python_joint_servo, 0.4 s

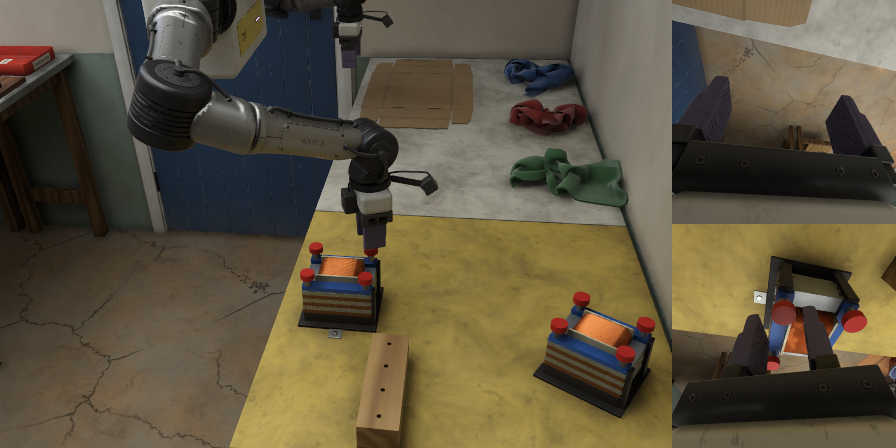R joints 80 81 -105 113 78 -68 -165, 390 -452 138, 0 0 -100, 34 -94 0, 36. L joints -19 62 8 144 64 -104 44, 263 365 179, 0 0 -100, 0 -100 0, 94. Torso joints 403. Base. Camera 488 -1437 793, -13 83 -54, 99 13 -4
right.servo_j([1.400, 1.412, -1.832, 1.979, 1.366, -1.189, -2.873])
right.gripper.move(0.036)
left.servo_j([-0.324, 1.077, 0.134, 2.511, 1.113, -1.816, 0.768])
left.gripper.move(0.094)
torso.move(0.403)
base.move(0.000, 0.000, 0.000)

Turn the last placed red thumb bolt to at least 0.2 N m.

right.servo_j([1.376, 1.399, -1.841, 1.963, 1.352, -1.159, -2.868])
